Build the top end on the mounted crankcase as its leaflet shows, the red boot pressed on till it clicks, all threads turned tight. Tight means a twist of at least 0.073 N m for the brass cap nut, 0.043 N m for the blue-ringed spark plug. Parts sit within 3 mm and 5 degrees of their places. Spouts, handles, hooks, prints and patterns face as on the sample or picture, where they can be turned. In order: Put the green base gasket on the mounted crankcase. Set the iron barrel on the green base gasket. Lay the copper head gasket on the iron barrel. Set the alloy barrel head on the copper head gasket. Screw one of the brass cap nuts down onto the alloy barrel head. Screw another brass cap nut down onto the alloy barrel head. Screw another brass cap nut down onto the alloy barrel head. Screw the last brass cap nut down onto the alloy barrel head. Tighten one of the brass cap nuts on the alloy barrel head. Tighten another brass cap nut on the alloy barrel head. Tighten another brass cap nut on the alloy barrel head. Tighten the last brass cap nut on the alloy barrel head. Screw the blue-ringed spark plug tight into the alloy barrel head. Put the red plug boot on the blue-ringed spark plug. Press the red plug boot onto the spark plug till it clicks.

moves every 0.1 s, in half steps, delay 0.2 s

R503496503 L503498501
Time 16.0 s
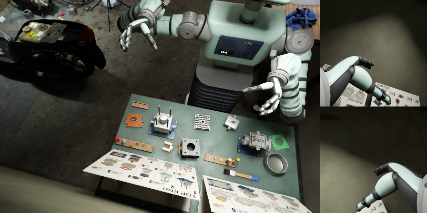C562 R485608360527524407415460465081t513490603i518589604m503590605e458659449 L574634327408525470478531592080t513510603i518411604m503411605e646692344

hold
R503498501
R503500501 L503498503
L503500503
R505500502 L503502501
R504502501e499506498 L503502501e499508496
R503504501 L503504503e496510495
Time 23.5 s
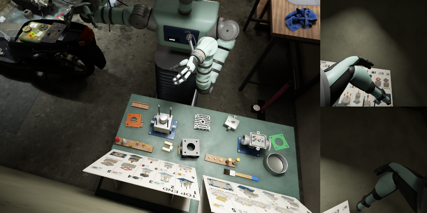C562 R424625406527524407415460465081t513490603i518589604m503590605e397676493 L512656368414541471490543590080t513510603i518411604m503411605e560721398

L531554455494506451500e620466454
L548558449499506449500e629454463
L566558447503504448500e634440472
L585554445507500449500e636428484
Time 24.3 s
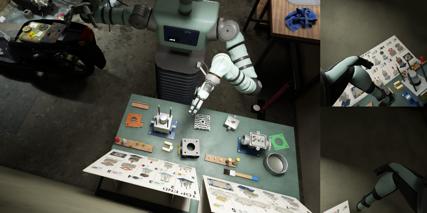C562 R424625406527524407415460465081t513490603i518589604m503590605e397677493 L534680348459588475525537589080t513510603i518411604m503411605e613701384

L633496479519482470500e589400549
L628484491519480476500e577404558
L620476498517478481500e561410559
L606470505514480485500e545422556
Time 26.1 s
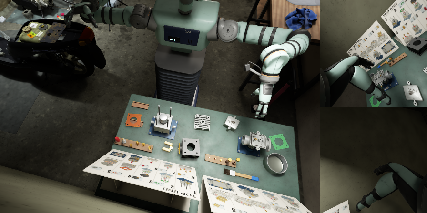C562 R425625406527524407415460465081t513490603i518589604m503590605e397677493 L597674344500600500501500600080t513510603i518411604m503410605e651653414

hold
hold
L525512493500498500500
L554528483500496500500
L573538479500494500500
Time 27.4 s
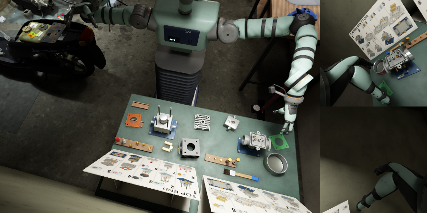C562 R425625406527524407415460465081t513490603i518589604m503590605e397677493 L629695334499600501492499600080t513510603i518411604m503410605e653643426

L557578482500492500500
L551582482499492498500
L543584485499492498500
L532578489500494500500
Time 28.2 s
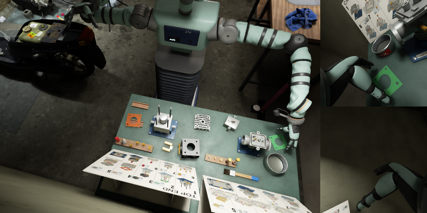C562 R425625406527524407415460465081t513490603i518589604m503590605e397677493 L651729326499600501482499598080t513510603i518411604m503410605e655663419

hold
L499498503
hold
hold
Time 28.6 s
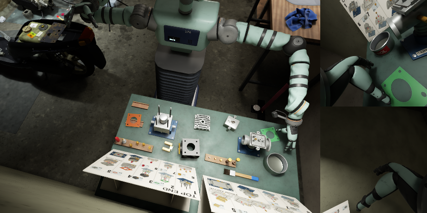C562 R425625406527524407415460465081t513490603i518589604m503590605e397677493 L652733326499600500481500598080t513510603i518411604m503410605e655665418

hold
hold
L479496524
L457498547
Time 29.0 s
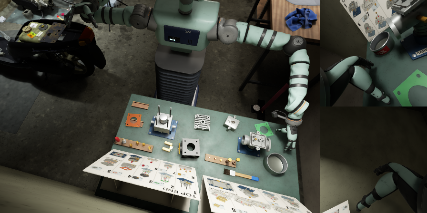C562 R425625406527524407415460465081t513490603i518589604m503590605e397677493 L652733326500600500481500598080t513510603i518411604m503410605e655665418

L443496562
L439494568500500500500
L453496553
L469498532
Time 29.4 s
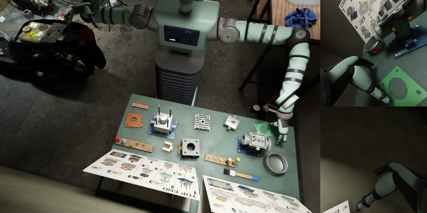C562 R425624406526524407415460465081t513490603i518589604m503590605e397677493 L642733336500600500481500598080t513510603i518411604m503410605e656657422

L483498519
L493496511
hold
hold
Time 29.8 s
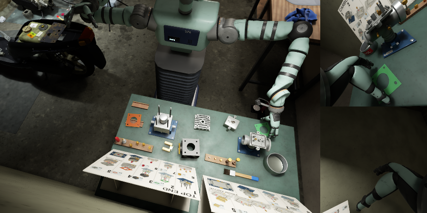C562 R425625406527524407415460465081t513490603i518589604m503590605e397677493 L636733342500600500481500598080t513510603i518411604m503410605e655651424

hold
hold
L501500502
L500504500
L498508501
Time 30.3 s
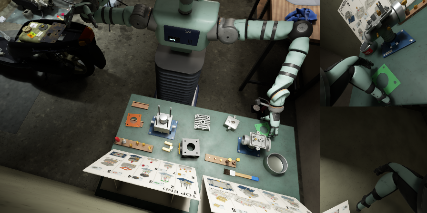C562 R425625406527524407415460465081t513490603i518589604m503590605e397677493 L636733342500600500481500598080t513510603i518411604m503410605e655650425

L499508503
L501508502
L501508502
L501508502
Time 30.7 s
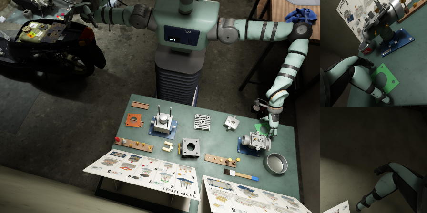C562 R425625406527524407415460465081t513490603i518589604m503590605e397677493 L636735342500600500481500598080t513510603i518411604m503410605e655652424

L501508502
L499508503
L499508503501500497500
L501506502
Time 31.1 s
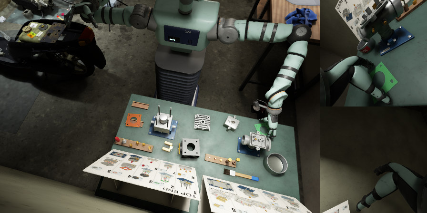C562 R425625406527524407415460465081t513490603i518589604m503590605e397677493 L636738342500600500481500598080t513510603i518411604m503410605e656654424

L501504502
L501506502
L501508502
L501498502
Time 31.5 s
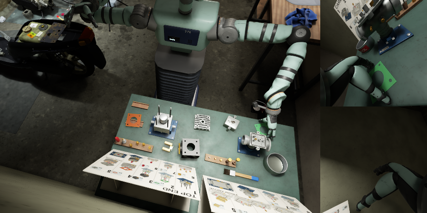C562 R425625406527524407415460465081t513490603i518589604m503590605e397677493 L636739342501600500481500598080t513510603i518411604m503411605e656656423

hold
hold
hold
hold
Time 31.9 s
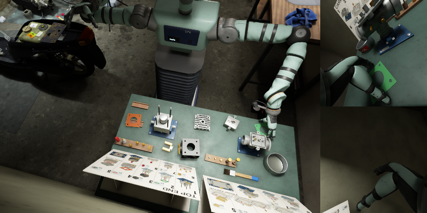C562 R425625406527524407415460465081t513490603i518589604m503590605e397677493 L636739342501600500481500598080t513510603i518411604m503411605e656656423

hold
L501500502
L501502502t500498501i500502501m500503501
Lt500492501i500508501m500509500
Lt500489501i500511501m500512500
Lt500488500i500512500m500513500
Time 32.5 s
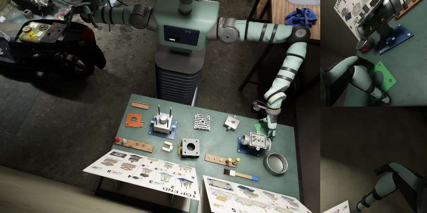C562 R425625406527524407415460465081t513490603i518589604m503590605e397677493 L636739342501600500481500598080t513509604i518412605m503411605e656656423

Lt500488500i500511500m500513501
Lt500501500i500499500m500513501
Lt500494500i500503500m500503500
Lt500486500i500508500m500504500
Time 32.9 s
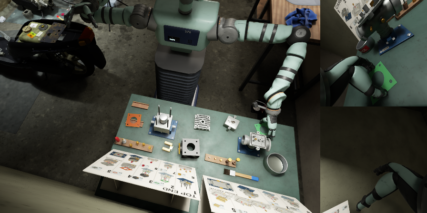C562 R425625406527524407415460465081t513490603i518589604m503590605e397677493 L636739342501600500481500598060t513497604i518425605m503422605e656656423

Lt501478498i500514499m500505499
Lt501477498i500514500m500507500
hold
hold
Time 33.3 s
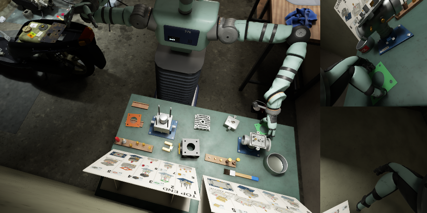C562 R425625406527524407415460465081t513490603i518589604m503590605e397677493 L636739342501600500481500598059t513496605i518426605m503423605e656656423

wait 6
L495480504501502502500
L486456507501504502500
L459442516500506500500
L429438527500510500500
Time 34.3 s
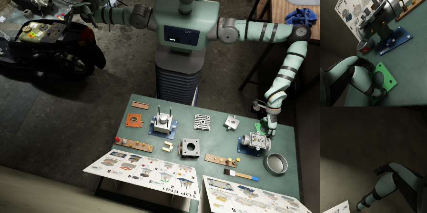C562 R425625406527524407415460465081t513490603i518589604m503590605e397677493 L635736342500600500482500598059t512496605i518426606m504423605e656655424

L411442531500510500500
L406448529500510500500
L403452525501510502500
L404452521503508501500
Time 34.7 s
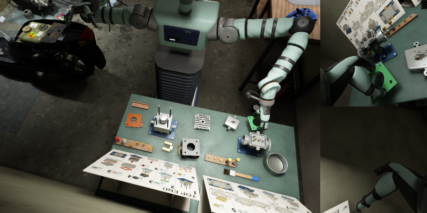C562 R425625406526524407415460466081t513490603i518589604m503590605e397677493 L619724348501600500488500599059t512496605i518426606m504423605e653645426

L402452517502508499500
L402452511500508500500
L403452506499508503500
L401452503500508500500
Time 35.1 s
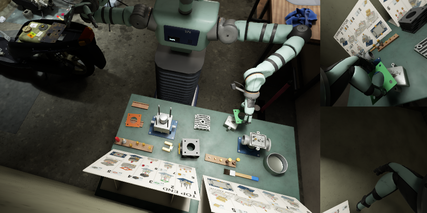C562 R425625406527524407415460465081t513490603i518589604m503590605e397677493 L598714352501600500495500600059t512496605i518426606m504423605e654653421

L400452499500508500500
L401452494500510500500
L402452492500508500500
L401454490500508500500
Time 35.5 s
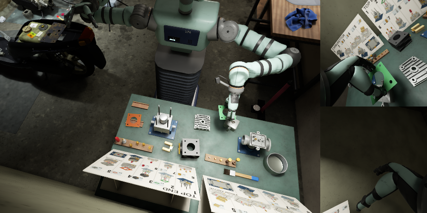C562 R425625406526525407415460465081t513490603i518589604m503590605e397676493 L575704351500600500501500600059t512496605i518426606m504423605e647670404

L401456490498508501500
L401458488498508501500
L401462488500508500500
L399464491501508502500
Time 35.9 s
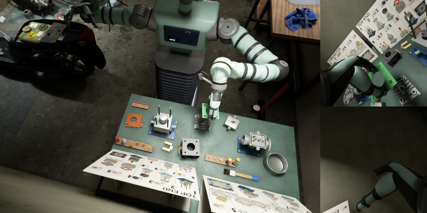C562 R425625406526524407415460466081t513490603i518589604m503590605e397676493 L553694349501600500507500600059t512496605i518426606m504423605e629670386

L397468491499508503500e400494463
L396472492499508503500e398498470
L396478494499508503500e399496478
L397482498499508503500e400498486
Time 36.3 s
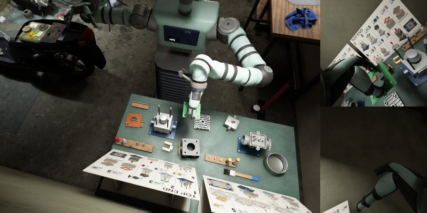C562 R424625406526524407415460466081t513490603i518589604m503590605e397676493 L530687346501600501513499599059t512496605i518426606m504423605e607666375

L403488500499510503500e407504494
L416496502499510503500e420508501
L446502502499508503500e450514503
L475506500499506503500
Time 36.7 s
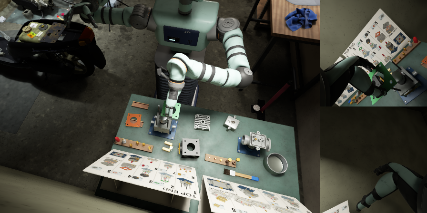C562 R424625406526524407415461466081t513490603i518589604m503590605e397677493 L507685346502600501520499598059t512496605i518426606m504423605e585664372

L494506500
L502504499
hold
hold
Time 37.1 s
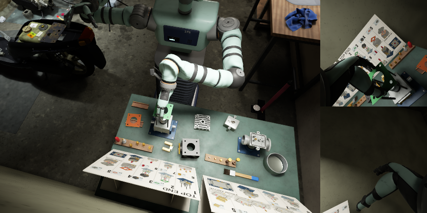C562 R424625406527524407415460465081t513490603i518589604m503590605e397676493 L501686346501600500523499597059t512496605i518426606m504423605e577666372

hold
hold
hold
L507496502
hold
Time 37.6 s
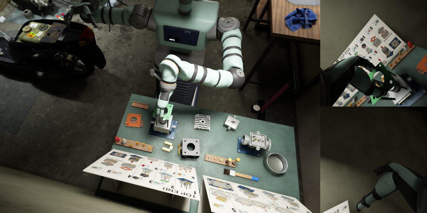C562 R424625406527524407415461465081t513490603i518589604m503590605e397677493 L501686345501600500523500597059t512496605i518426606m504423605e577666372

hold
L503498501
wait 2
L503506503497500499500
L503514503497498499500
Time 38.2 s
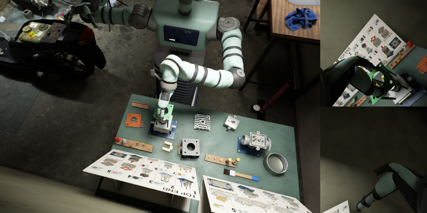C562 R424625406527524407415460465081t513490603i518589604m503590605e397676493 L501686345501600500523500597059t512496605i518426606m504423605e578666372

L503516501
L501514502
L501516502
L503520501
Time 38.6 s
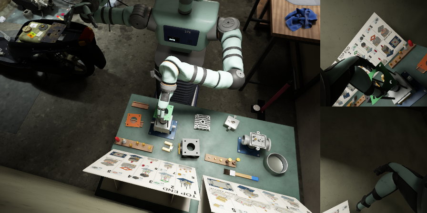C562 R424625406527524407415460465081t513490603i518589604m503590605e397676493 L501689345501600499522501598059t512496605i518426606m504423605e578668372

L503530503
L503542503501500502500
L503546501
L504548501501500502500
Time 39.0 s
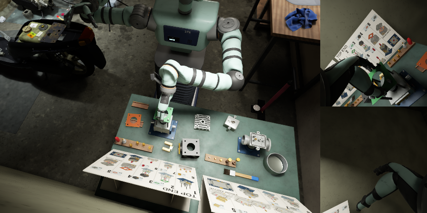C562 R424625406527524407415460465081t513490603i518589604m503590605e397676493 L501695345501600499522500598059t512496605i518426606m504423605e578671372

L503548501
L503546503
L503544503
L503538501
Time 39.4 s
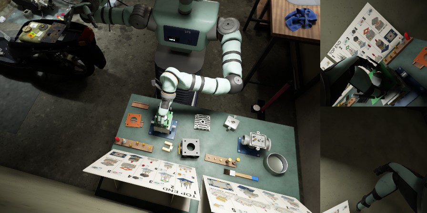C562 R424625406527524407415460465081t513490603i518589604m503590605e397676493 L501706345500600500522500598059t512496605i518426606m504423605e580679373

L503520501
hold
L503498501
hold
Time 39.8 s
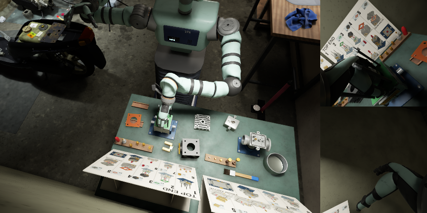C562 R424625406527524407415461465081t513490603i518589604m503590605e397677493 L501714345500600500522500598059t512496605i518426606m504423605e581684374

Li499513499
Lt501487500i499507500m500503500
Lt501503502i500495501m500495501
Lt501513499i500489500m500489500
Lt501516498i500486498m500488500
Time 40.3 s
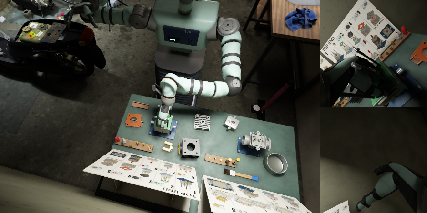C562 R424625406527524407415460465081t513490603i518589604m503590605e397677493 L501715345500600500522500598059t512495605i518425606m504423605e581684374

Lt500516496
Lt500507498
Lt500502499
Lt500499500
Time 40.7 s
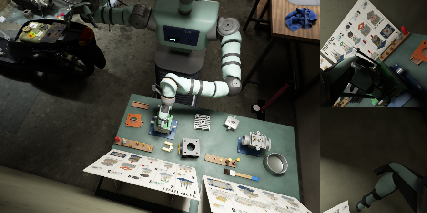C562 R424625406527524407415460465081t513490603i518589604m503590605e397677493 L501715345500600500522500598080t513509604i518414605m503411606e581684374

hold
hold
L503466501
L503432501
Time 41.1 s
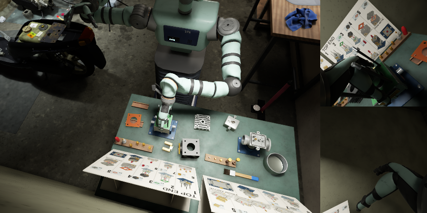C562 R424625406527524407415460465081t513490603i518589604m503590605e397676493 L501715345500600500522500598080t513510603i517414605m503410606e581684374

L501412504
L503402503e488448496
L504406501502498499500
L510422492504498499500t500492502i500501500m500503500
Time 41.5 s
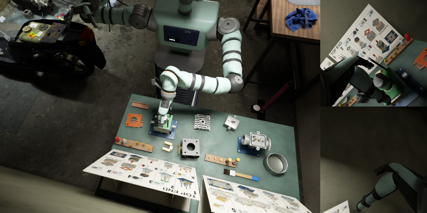C562 R424625406527524407415460465081t513490603i518589604m503590605e397677493 L501703345500600500522500598080t513511603i517414605m503410606e580676373

L528450471508496499500t500486502i500507500m500508500
L550480449512494498500t500484501i500509500m500511500
L562508436512492498500t500488500i500507499m500511499
L564530433512492498500t500490499i500508499m500511499
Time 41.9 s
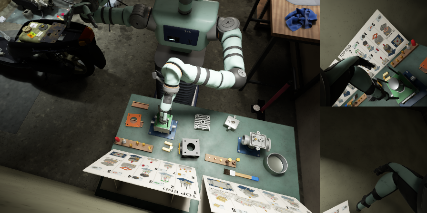C562 R424625406527524407415461465081t513490603i518589604m503590605e397676493 L504687342501600503520497598076t513504604i517417606m504414606e579666372

L560546435512494498500t500493500i500510500m500512500
L555556438512492498500t500492500i500512500m500512500
L552562442512492498500i500505500m500505500
L550566442510494499500i500505500m500505500
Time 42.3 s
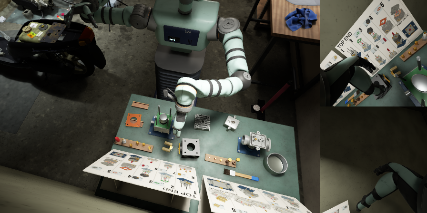C562 R424625406527524407415460465081t513490603i518589604m503590605e397677493 L518694326502599515514485598046t513489604i517431606m504430605e585670372

L550566442510494499500t500497500m500502500
L550562444510492499500t501484497i500512498m500506499
L543558453510492499500t500498500i500503500m500501500
L531550466508494499500t500503500i500498500m500501500
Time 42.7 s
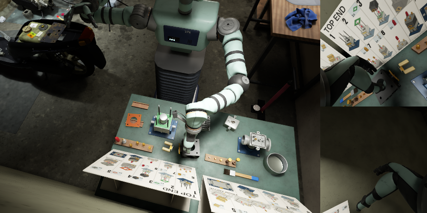C562 R424625406527524407415461465081t513490603i518589604m503590605e397677493 L529709313502597525509475596034t513484604i517437606m504436605e586677373

L517534481t499507501
L507520495500498500500
L503510501
L501502504500500500500
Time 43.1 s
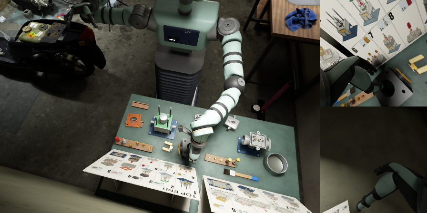C562 R424625406527524407415461465081t513490603i518589604m503590605e397677493 L534719307502595530505470595031t513482604i517439605m504438605e583680373

hold
hold
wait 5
L501512504
L501528504
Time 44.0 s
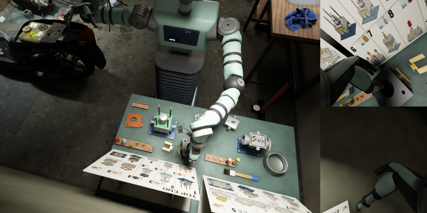C562 R424625406527524407415460465081t513490603i518589604m503590605e397677493 L534720307502595530505470595033t513483604i517437605m504438605e582681373

L503532501
L503528501
L503516503
hold
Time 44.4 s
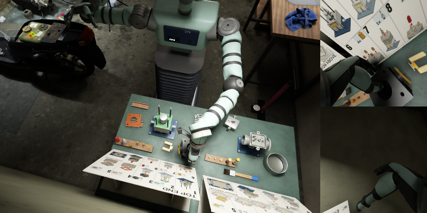C562 R424625406527524407415460465081t513490603i518589604m503590605e397677493 L534726307502595530505470595033t513483604i517437605m504438605e582683373

hold
Lt500497500i500503500m500502500
Lt500495500i500505500m500504500
Lt500495500m500504500
Lt500496500i500505500m500504500
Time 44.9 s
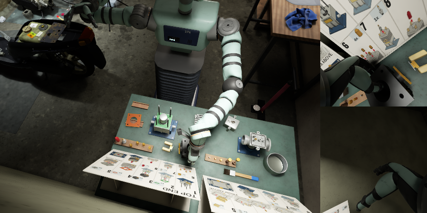C562 R424625406527524407415460465081t513490603i518589604m503590605e397677493 L534728307502595530505470595032t513483604i517438605m504438605e582684374

Lt500496500i500505500m500504500
Lt500496500i500505500m500504500
Lt500496500i501500500m500499500
Lt500496499i500504499m500501500
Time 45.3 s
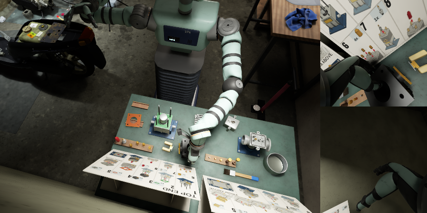C562 R424625406527524407415461465081t513490603i518589604m503590605e397677493 L534728307502595530505470595023t513478604i517443605m504442605e582684374

Lt501485495i500512496m500505498
Lt503475490i499519493m500510497
Lt503473488i499521492m500511496
Lt503472488i499521492m500511496
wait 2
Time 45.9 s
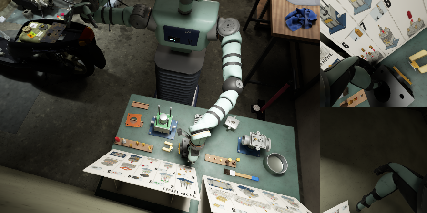C562 R424625406527524407415460465081t513490603i518589604m503590605e397677493 L534728307502595530505470595017t513475604i518445605m503444605e582684374

Lt503472487
L503492503
L501470504502504499500
L499446504502510499500
L495430510501522502500
L491420518503532501500
L488420525502536499500
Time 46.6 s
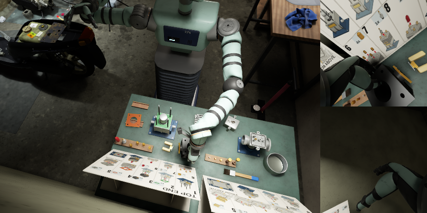C562 R424625406527525407415461465081t513490603i518589604m503590605e397677493 L534725307503595530507470595017t513475604i518445605m503445605e583682373

L483426529502538499500
L481428532504538499500
L482426534504538499500
L481426536502540499500
